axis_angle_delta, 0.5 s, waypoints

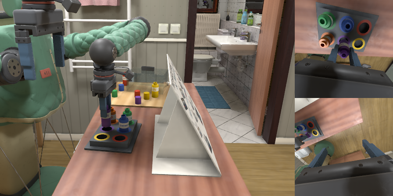R 557 -684 318, 0 0 -100, 0 -100 0, 110. L 580 -388 94, 0 0 -100, 0 -100 0, 32. Camera 882 -1206 453, -18 93 -34, 98 19 1

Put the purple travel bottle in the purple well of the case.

right position: 0.0 0.0 0.0
left position: 0.2 0.2 -1.2; rotation: -0.95 -0.20 0.26 0.1; gripper: 2.8
